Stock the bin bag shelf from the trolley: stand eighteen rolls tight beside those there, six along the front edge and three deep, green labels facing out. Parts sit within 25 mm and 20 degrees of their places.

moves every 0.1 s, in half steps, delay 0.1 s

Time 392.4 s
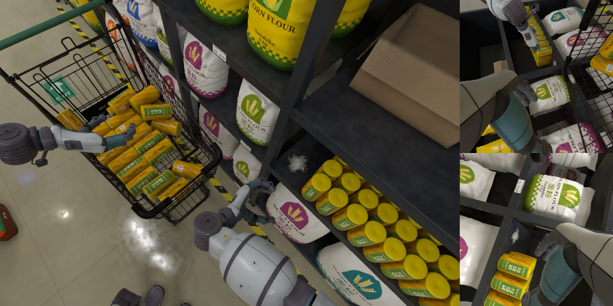C563 R535699303591541497502503600080t522508653i529608655m506609654e566637207 L410659355536539584408498540090t522497653i530387655m505386654e265597288

hold
hold
hold
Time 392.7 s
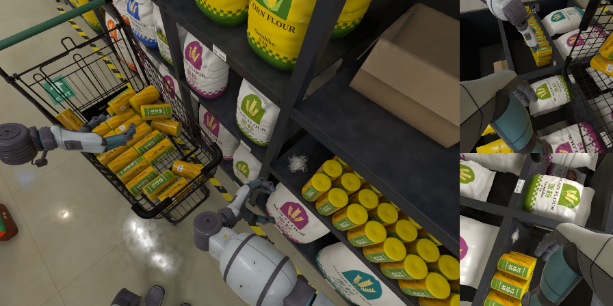C563 R535699303591541497502503600080t522508653i529608655m506609654e566637207 L410659355536539584408498540090t522497653i530387655m505386654e265597288

done
